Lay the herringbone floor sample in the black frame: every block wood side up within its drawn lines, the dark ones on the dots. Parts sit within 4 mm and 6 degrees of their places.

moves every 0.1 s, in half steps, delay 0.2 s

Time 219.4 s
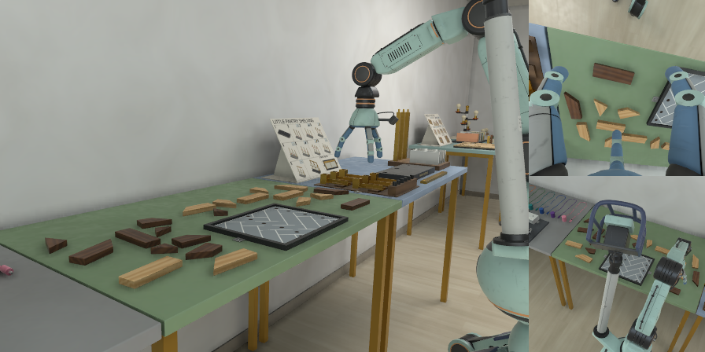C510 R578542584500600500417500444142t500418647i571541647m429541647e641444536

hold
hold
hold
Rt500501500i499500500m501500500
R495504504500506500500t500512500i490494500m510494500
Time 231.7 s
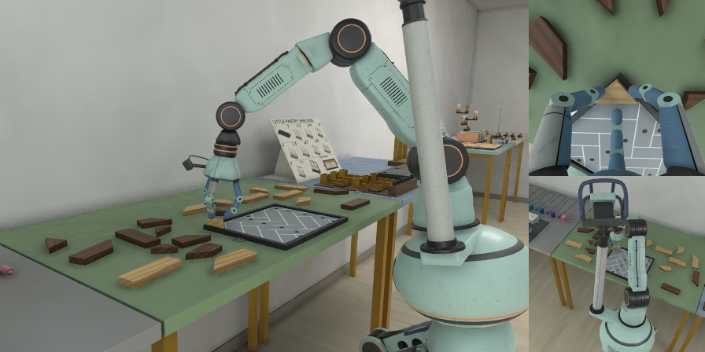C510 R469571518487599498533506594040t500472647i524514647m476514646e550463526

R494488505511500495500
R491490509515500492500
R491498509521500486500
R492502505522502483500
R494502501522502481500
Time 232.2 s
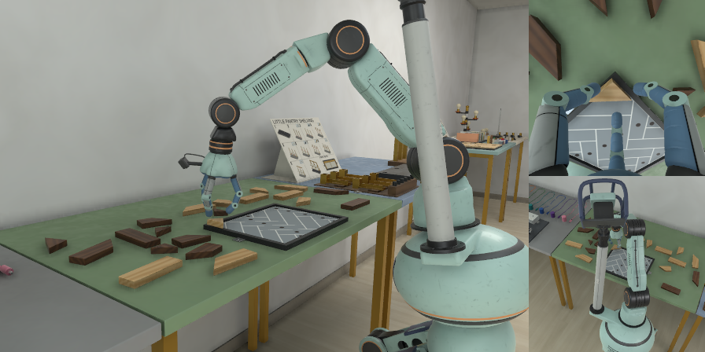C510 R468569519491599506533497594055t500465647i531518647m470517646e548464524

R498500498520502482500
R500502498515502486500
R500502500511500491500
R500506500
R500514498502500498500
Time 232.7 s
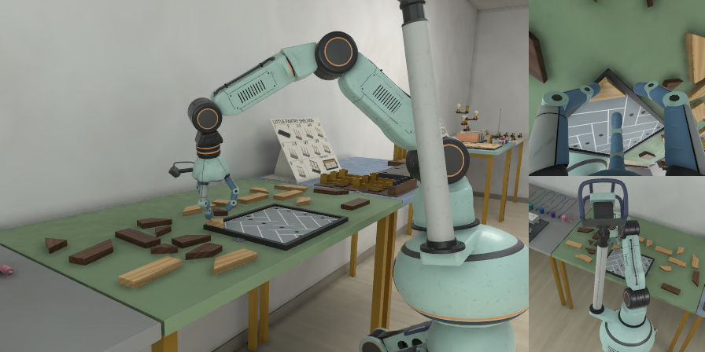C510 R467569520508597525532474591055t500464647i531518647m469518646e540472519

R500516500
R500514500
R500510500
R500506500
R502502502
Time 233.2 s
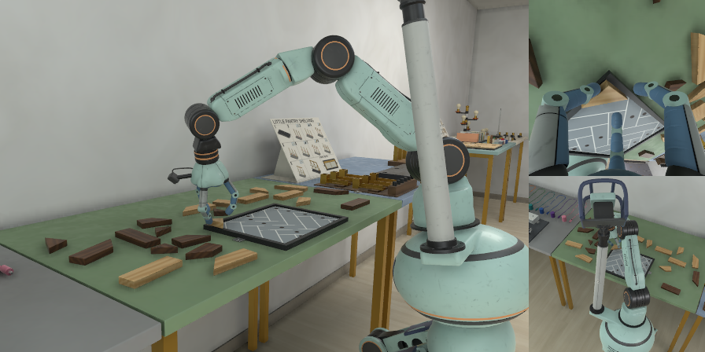C510 R467572520510596526531472591055t500464647i531518647m469518646e538474518

R504500504
R507500507
R507500509
R507500509
R509500509
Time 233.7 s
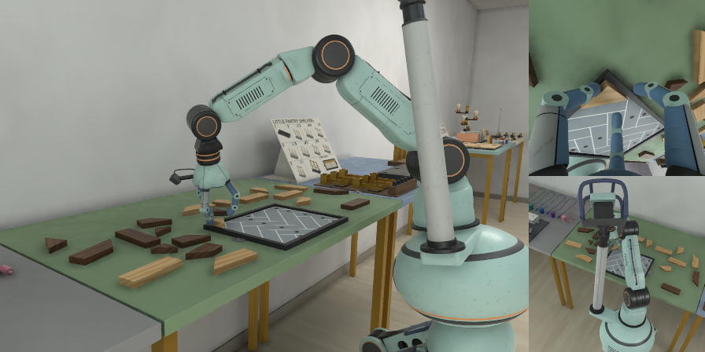C510 R469573521510596526531472591055t500464647i531518647m469518646e538474518

R509500509
hold
R502500502
hold
R498498500
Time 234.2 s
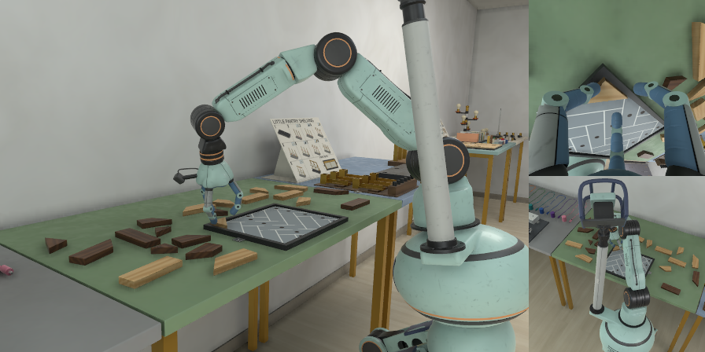C510 R470573523510596526531472591055t500464647i531518647m469518646e540472519

R498494498
R498488498
R498482498
R500480500
R500480500
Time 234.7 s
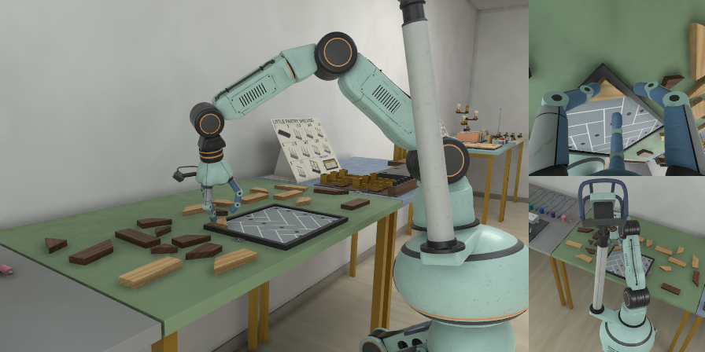C510 R470571523510596526531472591055t500464647i531518647m469518646e540472519

R500488500
hold
hold
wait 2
R503500508496498500500t500493500i506503500m493504500
R508500519490496503500
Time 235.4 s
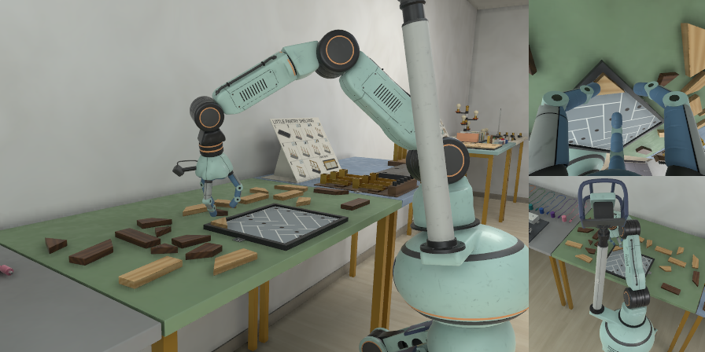C510 R470568523510596526531472591055t500464647i531518647m469518646e541471519

R522500548484492504500t500494500
R537500576480484502500i503502500
R548498603478478504500
R553498617478476504500
R554498621480476504500
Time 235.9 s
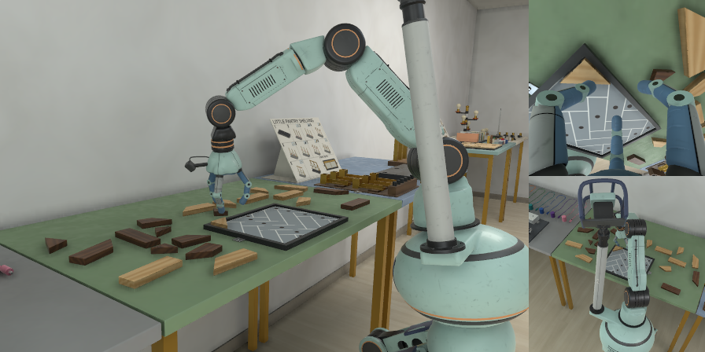C510 R476568535506599515523485596069t500458647i537521647m463521646e547466526

R554500619484476504500
R556500620490474503500
R556500618496474500500
R556500620500474498500
R554500619500474498500
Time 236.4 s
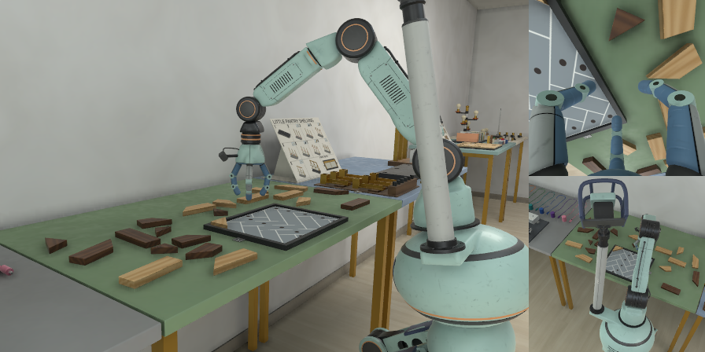C510 R491568567500600500500500600070t500458647i537522647m463521646e559459541

R553502617502474500500
R556502618502474500500
R556500618502474498500
R554500619504474498500
R554502619504474498500
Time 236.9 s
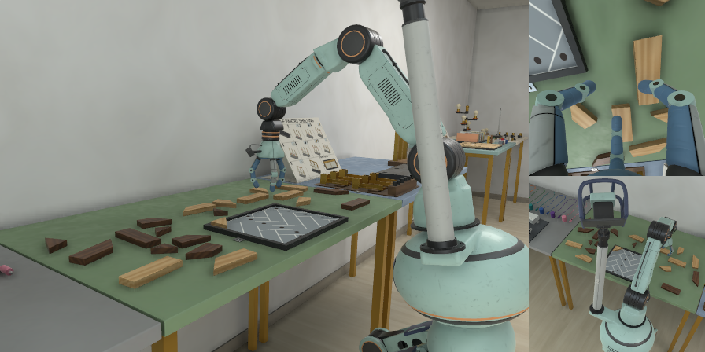C510 R506568600500600499476501597070t500458647i537522647m463522646e564461552

R556500618504474498500
R556504618504474498500
R553510613504476498500
R548520603504478498500
R540528586504482500500
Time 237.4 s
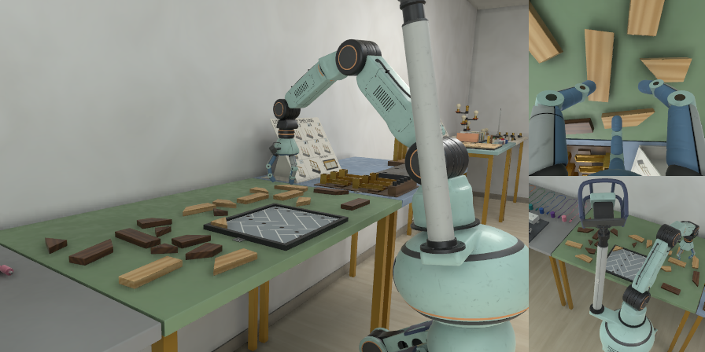C510 R521569632501600501453500589070t500458647i537522647m463522646e566467566

R524526556502488500500
R513520527502494498500
R505512509
R500504502502498500500
R500500500
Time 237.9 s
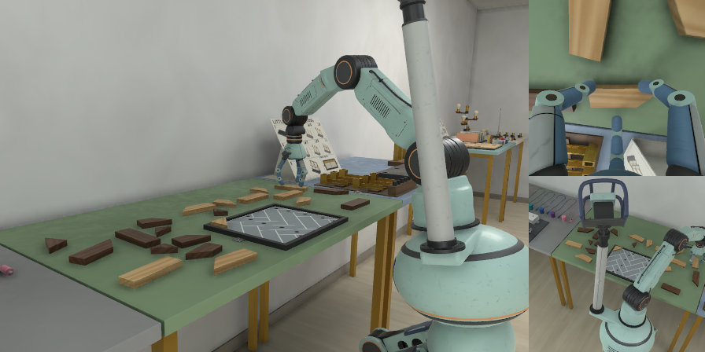C510 R529575648502600502443499582070t500458647i537522647m463522646e567477578

hold
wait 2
R496504500
R494508501
R494512503500502502500
R494516503
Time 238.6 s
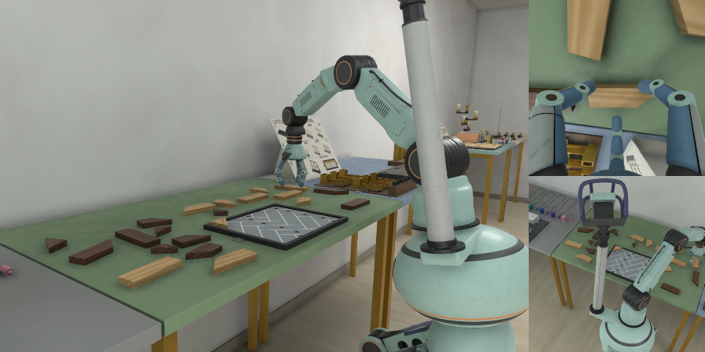C510 R529575649502600503442499582070t500458647i537522647m463522646e567477578

R498516500
R498512500t500501500i499500500
R500508500t500504499i495497499m505497499
R500504500t500505500i496497500m504498500
Rt500505500i496497500m504498500
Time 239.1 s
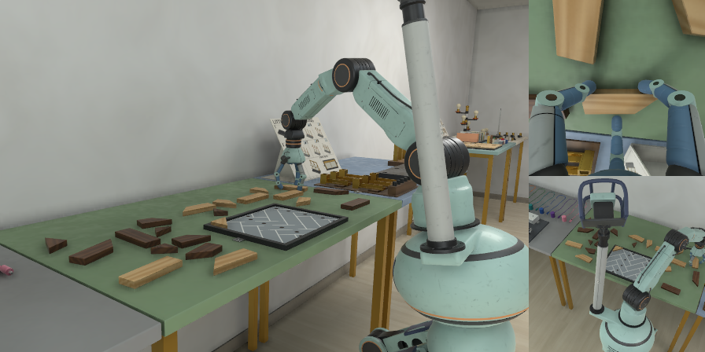C510 R527579649501600503443498582070t500458647i537522647m463522646e566479579

Rt500504500i496498500m503498500
Rt500505500i496498500m504498500
Rt500505500i495498500
Rt500500501i496498500m499500500
Rt500499500i495498500
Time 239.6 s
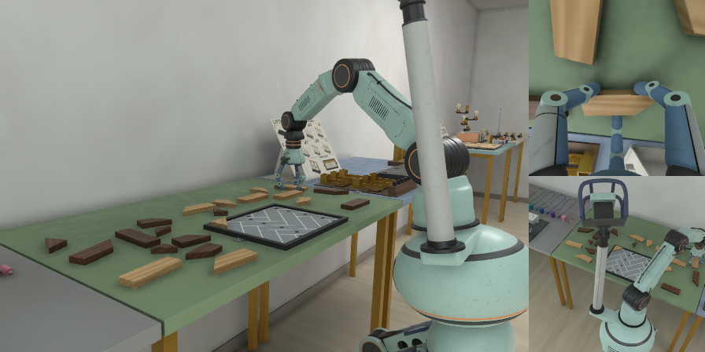C510 R527579649501600503443498582057t500464647i532518647m467519646e566479579

Ri495497500
hold
Rt500505499i497498499m504498500
Rt500508498i493497497m509496498
Rt500511497i490495496m513493497
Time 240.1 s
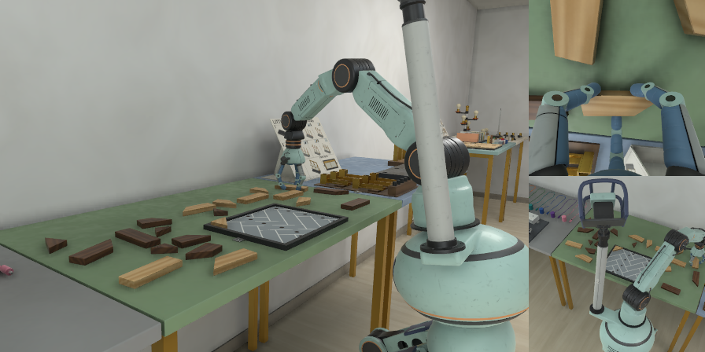C510 R527579649501600503443498582055t500465647i527515647m466519646e566479579

hold
R500490500t500507498i490497497m513493497
R500478498m514492497
R497466492500496500500i492500498m513492497
R494462481500490498500
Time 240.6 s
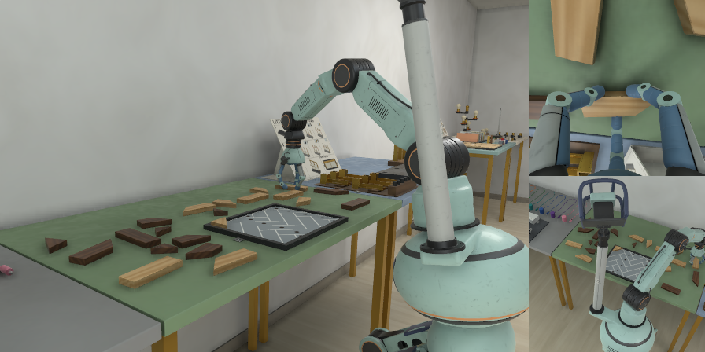C510 R527578649501600503443498582045t500472645i523510645m467519646e566479579

R485474453500478498500i493501498
R475486424498464500500
R466492399496452500500
R461496386496446500500i492502498m513492496
R460500378496442500500
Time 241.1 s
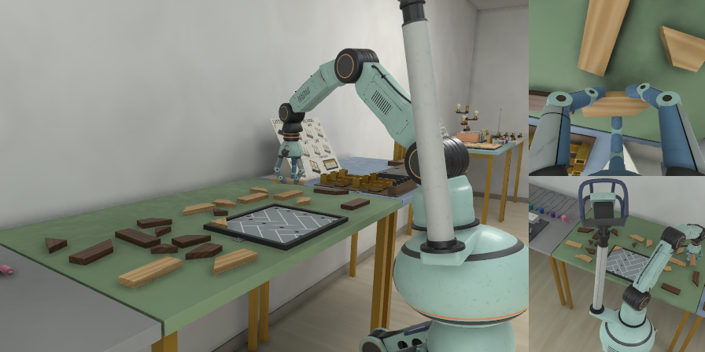C510 R524571639501600503430498572045t500472645i523510645m467519647e567471572

R460500376496442500500
R458500378498442500500
R458500378498442500500
R460500376498442498500t500504499i492503498
R460498380498444498500
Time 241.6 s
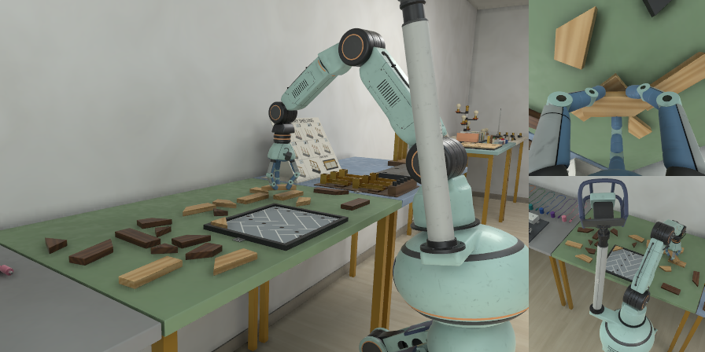C510 R513571606500600501403499526045t500473645i522511645m466519647e566461556

R458500376498442500500
R460500380498442502500t500504499i493497498
R460500380499442506500
R460498378499442510500
R460500378500442516500
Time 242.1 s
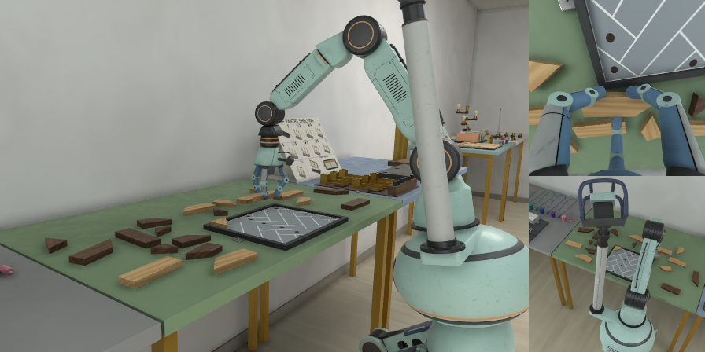C510 R503571576500600501403500476045t500473645i522512645m466519647e565456543

R462500377500444518500i493501498
R462500377502444520500
R462500381504444522500
R466502395504450520500
R472504413504460518500
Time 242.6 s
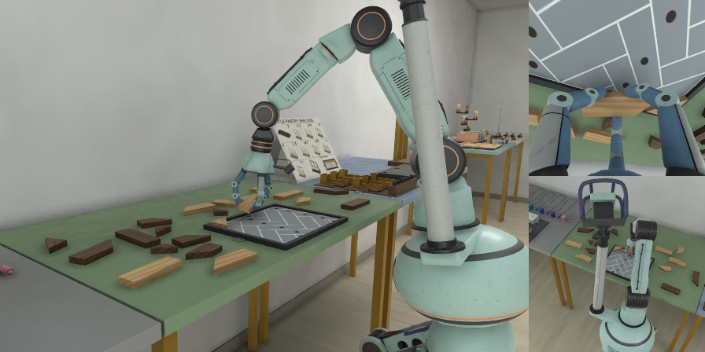C510 R491571539486599499435490425044t500473645i522509645m466519647e566453533

R479504442504474514500
R491504471501486508500
R497502490498494504500i493502498
hold
R500500500
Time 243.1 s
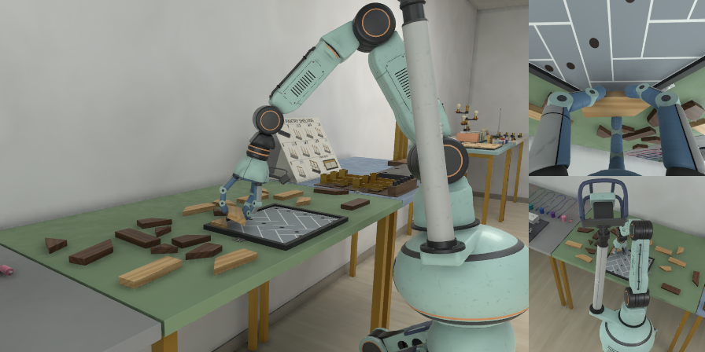C510 R485572519473596497463487408044t500473645i522509645m466519647e565453528

hold
hold
R500502500
R502502498500502502500t500505499i492503498m513491497
R504504496498502502500
R504506496
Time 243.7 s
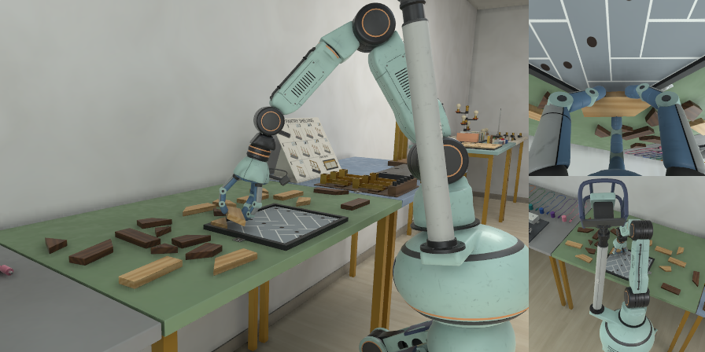C510 R484572519472596496464486408044t500473645i522509645m466519647e565453528

R502508498t500504498i494498497m514493496
R502508498
R502510498
R500512500i494500499
R500514500
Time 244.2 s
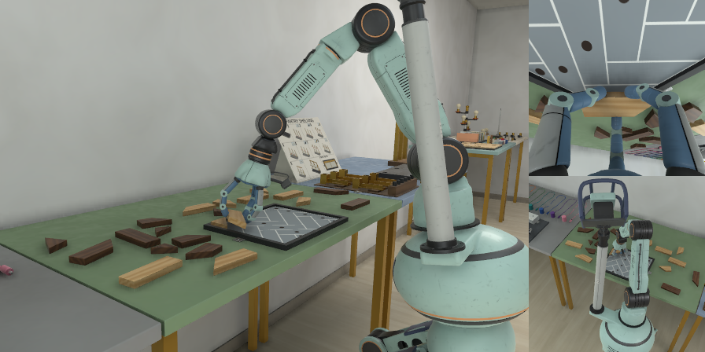C510 R485574518472596495464485408043t500474645i521509644m466519647e564453528

R500512500
R500508500i493502498m512491497
R500506500
hold
R498500500
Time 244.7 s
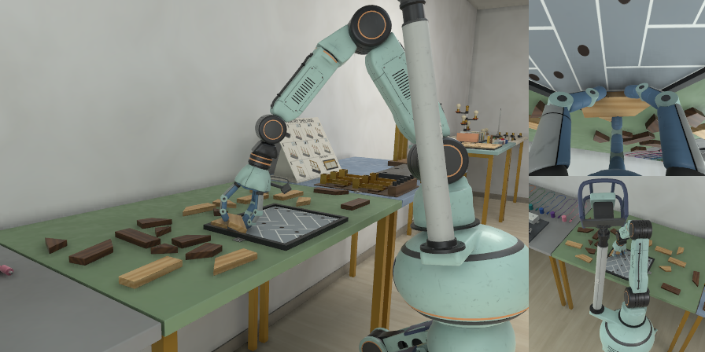C510 R485577518472596495464485408043t500474645i521509645m466519647e562455528

R496500500
R496500498t500503500i495501499m510494498
Rt500501500i498500500m504498500
Rt500499500i501501500m499501500
Rt500497500i503502500m497502500
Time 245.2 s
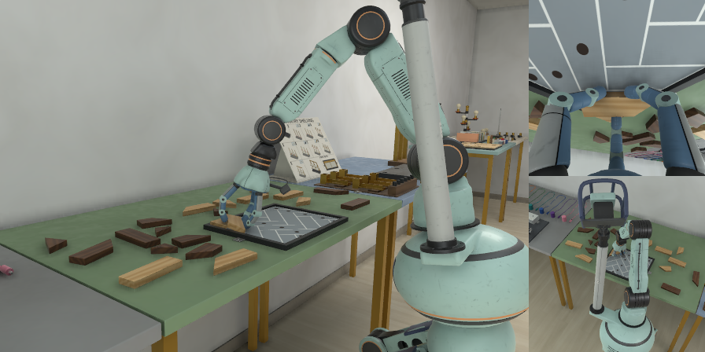C510 R484578518472596495464485408043t500473645i521509644m465519647e562455528

Rt500495500i504503500m496502500
Rt500486500i515511501m492505499
Rt500483501i513511502m495503500
Rt500483501m500501500
Rt500487501m505498500
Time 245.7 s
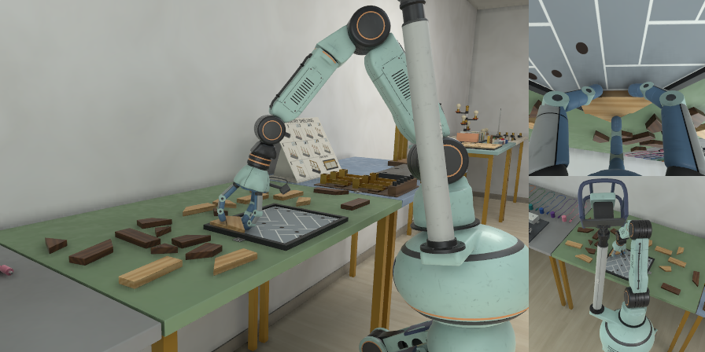C510 R484577518471596495464485408060t500465645i529514645m459523647e562455528

Ri504503501
Rt500500501i498499500m503499499
Rt500507500i493496499m505497499
Rt500512499i489493497m509495498
Rm509495498
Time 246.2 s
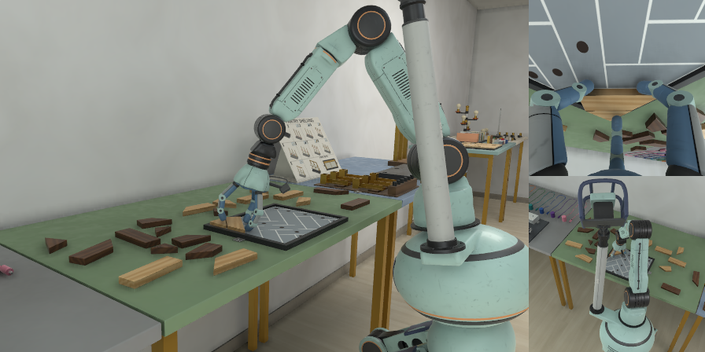C510 R484577518471596496464485408070t500455646i535520646m463522647e562455528

Rt500497501i507504501m497501501
R498496500t500492502
R494492499t500490502
R492496499
R492500499t500499500m499501500
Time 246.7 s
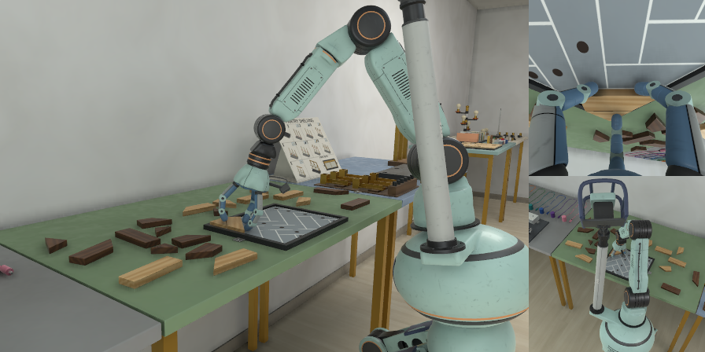C510 R484577518472596496464485408065t500459647i534520646m465520647e562455528

Rt500502500
hold
R498498500
hold
R500498500t500500499
R502490500
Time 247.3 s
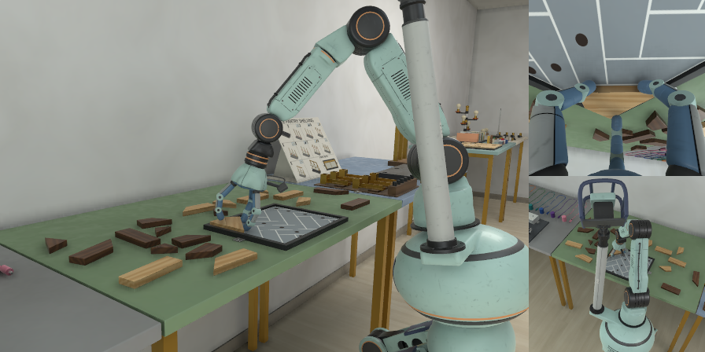C510 R483576518472596495464485408069t500457647i537521646m463521647e561455528

R504480502
R501474506500504498500
R491474513499508494500
R472482537497522488500t500500501
R453494566494536483500
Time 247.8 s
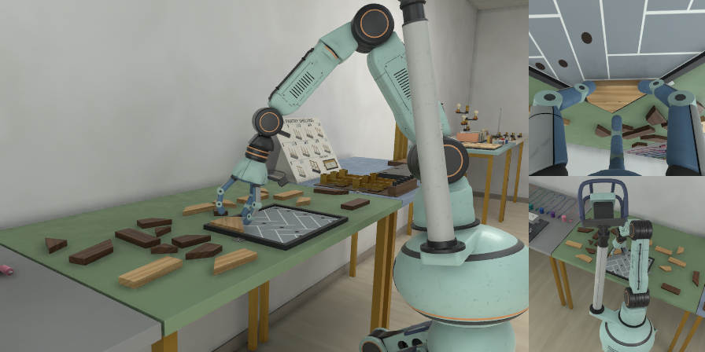C510 R483572518472596496462485409069t500457646i537521646m463521647e564454528

R434500590494552479500
R423502605495560476500
R422502609498564478500
R422504609500564484500
R429510601503558490500
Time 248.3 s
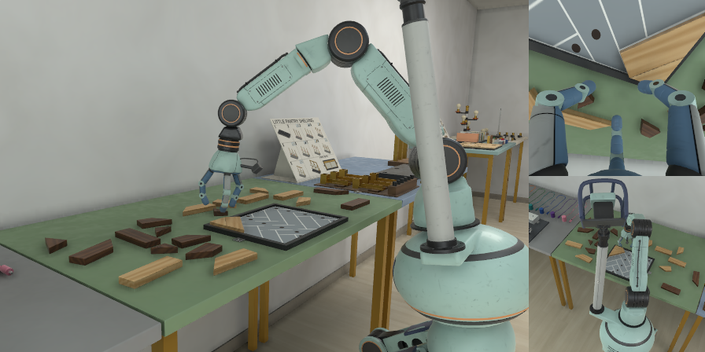C510 R468570540490599499425492434069t500457647i537521646m463521647e551463533

R439516587502550496500
R460518557502534500500
R479514529502518502500
R491506509
hold
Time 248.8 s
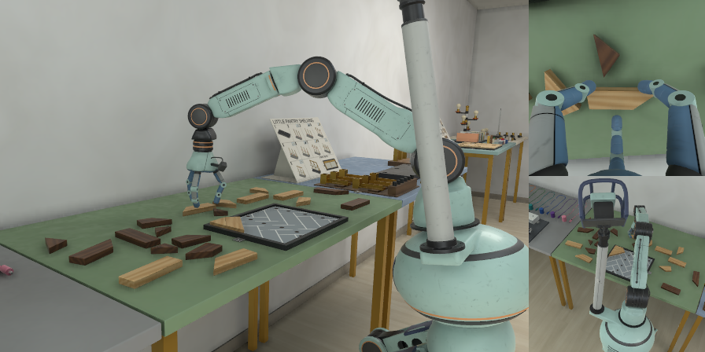C510 R453574562498600502404499473069t500457647i537521646m463521647e535484541

hold
hold
hold
R498504500
R496510500500498500500
R496514498
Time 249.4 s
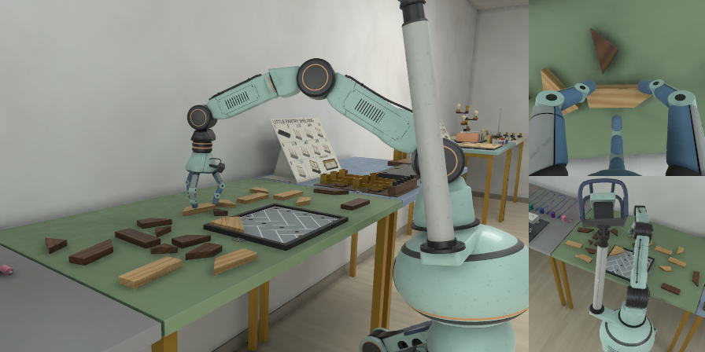C510 R452574563497600502403498474069t500457647i537521646m463521647e534485542

R498516498500498500500
R500516500
R500514500t500501500i499500500m501499500
R500510500t500505499i495497499m506497499
Rt500505500i496498500m504498500
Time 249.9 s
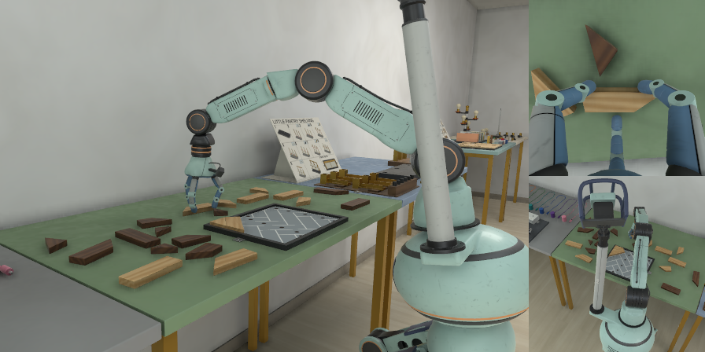C510 R451578562497600502404498473069t500457647i537521646m463521647e533487542

R500502500t500505500i496498500m505498500
Rt500505500i496498500m504498500
Rt500505500m504497500
Rt500501500i496498500m500499500
hold
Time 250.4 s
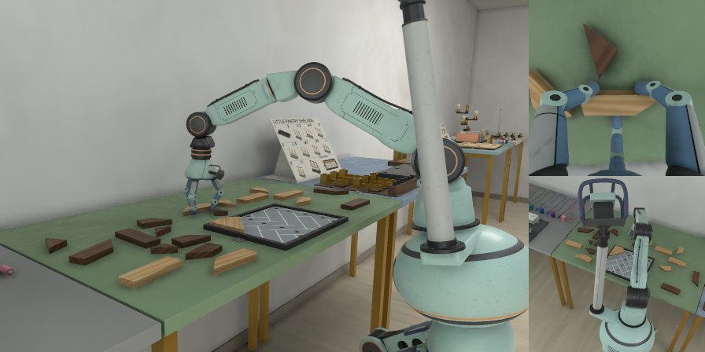C510 R451579562497600502404498473059t500463647i533519646m468519647e532487542

Ri496498501
Rm501500500
Rt500501500i499500500
Rt500505499i496498499m506497499
Rt500508498i492496497m511495497
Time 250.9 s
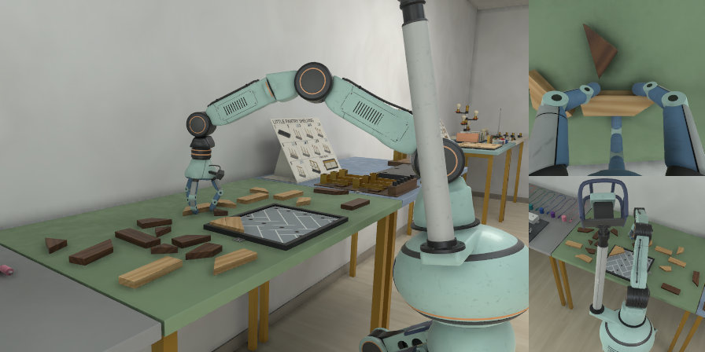C510 R451579562497600502404498473056t500464647i529516647m467519647e532487542

Rt500510497i489494496m513493496
R500498500
R500488500t500507498i490497497m514491496
R500476500i491500498
R505468493500496500500i491501498m513491496
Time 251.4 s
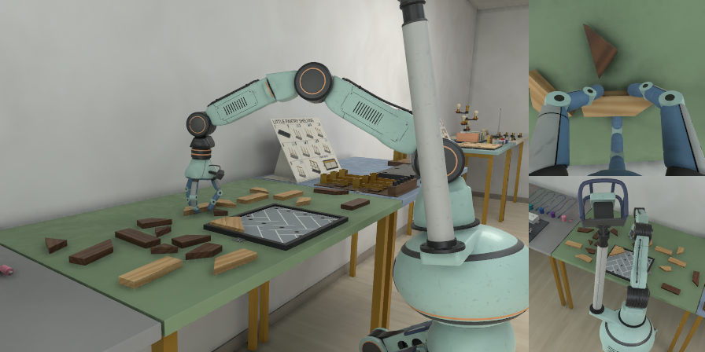C510 R451579562497600502404498473048t500470645i526511645m468519647e532487542

R514464482500492500500i492502499
R536472460500480500500
R555484435500468500500i492503498
R571492415500458502500
R582498404499452506500
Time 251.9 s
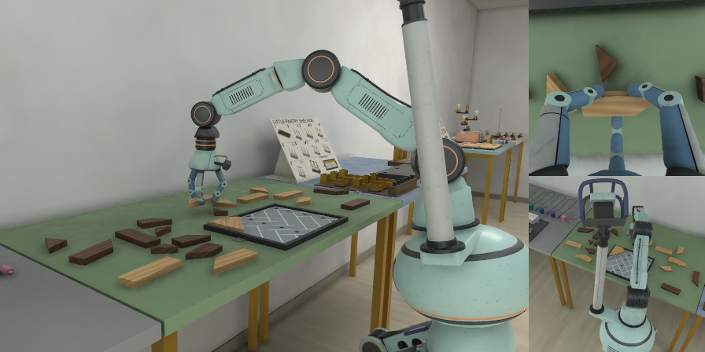C510 R457572556497600502407498462047t500470645i525512645m468519647e537480540

R586500402499450510500
R589500399500450514500
R589500399502450516500i492503499m514490496
R587500402502450516500
R579502413504456516500
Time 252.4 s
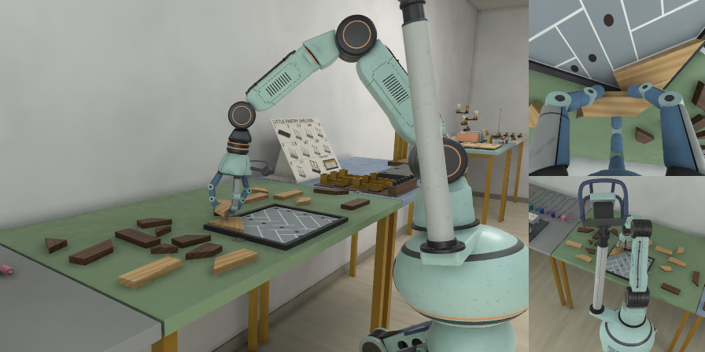C510 R479571530486599499434490425047t500471645i524512645m467519647e555460531

R564506428504464516500i493497498m515492496
R543506451501476512500
R521504475501488506500
R507502491
hold
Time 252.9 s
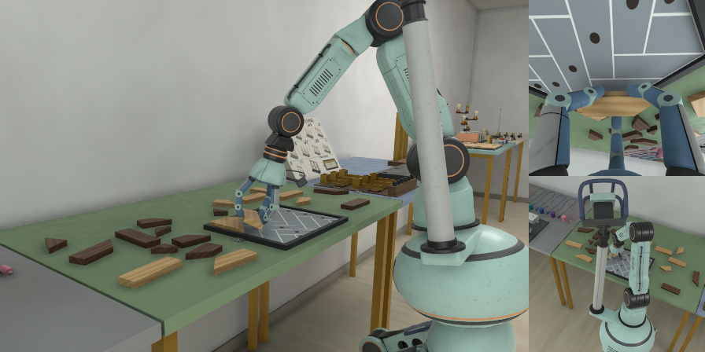C510 R496572511473596496464486408046t500471645i524511645m467519647e571450527

R500500500
Rt500505499i492501498
hold
hold
R500502500498502500500
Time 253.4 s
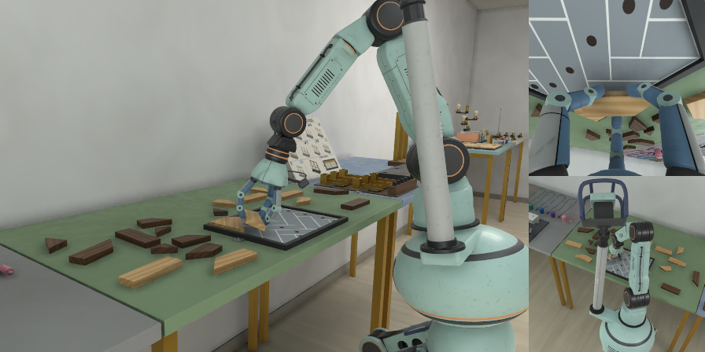C510 R496572510473596496465486407046t500471645i524510645m467519647e572450526

R502504500496504500500
R504508500
R502510500498502500500t500505498m513490495
R500512500
R500514500i491502497
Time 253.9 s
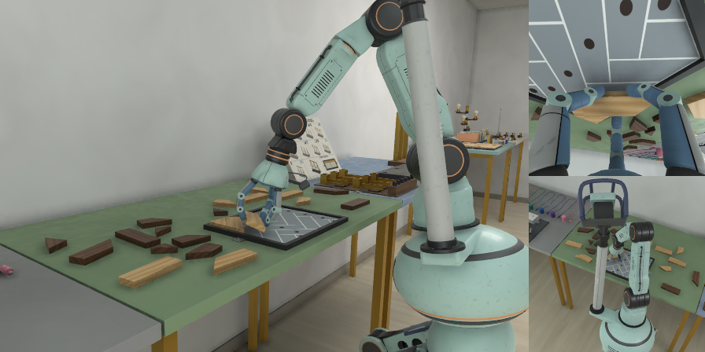C510 R496574510472596495463484408046t500471646i524511645m467519647e571450526

R502514500
R502512500
R500510500i494498498m515493496
hold
R498502500
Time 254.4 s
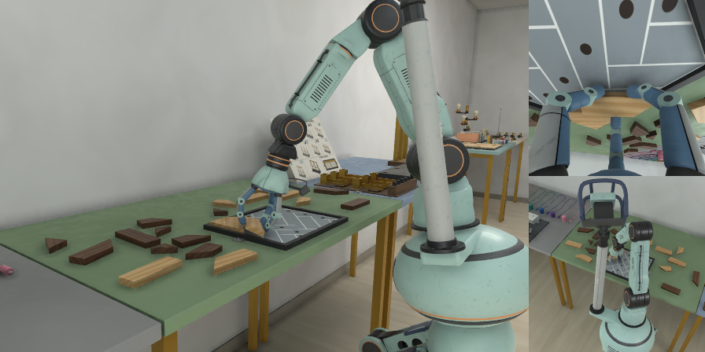C510 R497577510472596494463484409046t500471645i523511645m466518647e569451526

R498500498
R498500498i492501498m514491496
R498500498t500503499i494501498m510493497
Rt500501500i498500500m504498500
Rt500499500i501500500m499501500
